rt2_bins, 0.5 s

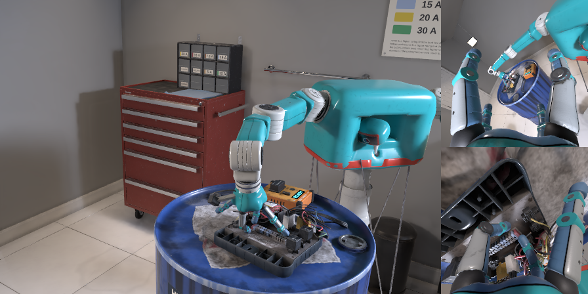R 462 -612 909, -23 19 -95, -67 68 30, 22, tips 0 -17 123, 95 0 110, 0 18 124, -95 0 110. L 424 37 1200, -38 -92 -10, -92 38 4, 126, tips 0 73 123, 73 0 123, 0 -73 123, -73 0 123. Camera 1312 -923 1397, -92 24 -30, 24 97 4

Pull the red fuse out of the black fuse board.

0 127 130 129 128 128 128 199 128 127 128 128 128 128 128 128 128 128 128 128 128 128 128 128 128 128 0 128 128 128 128 128 128 128 128 128 128 128 128
